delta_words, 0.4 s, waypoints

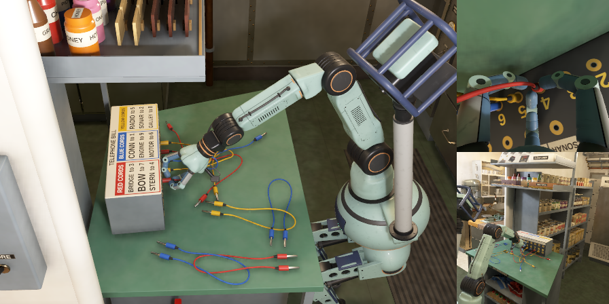R -163 1078 1117, -71 70 -14, -50 -62 -61, 18, tips 0 -17 133, 16 10 133, -14 6 132. Base. Camera 1112, 1 65 76, 100 -2 0

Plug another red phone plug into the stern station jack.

R right 40 up 64 away 6 tipaway 3 cw 4 tipright 18 open 1t500499500i499498499m499503501 B500500500
